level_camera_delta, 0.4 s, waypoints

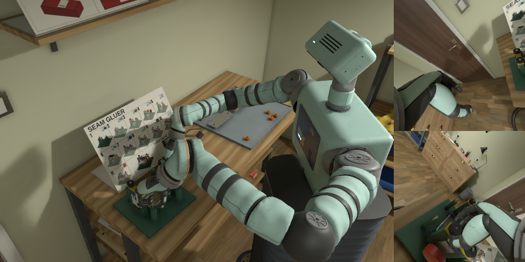R -97 835 859, 0 100 1, -58 1 -81, 29, tips 12 18 104, 20 60 105, 5 59 105. L -118 645 527, 0 100 0, 100 0 4, 21, tips 13 -16 104, 13 -62 105, 5 -37 62. Base. Camera 992, 0 61 79, 100 0 0

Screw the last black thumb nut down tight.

R499500499499402499491t502505500i500496500m501496500 L500500500500500500499t500500500i499499500m500500500 B500500500
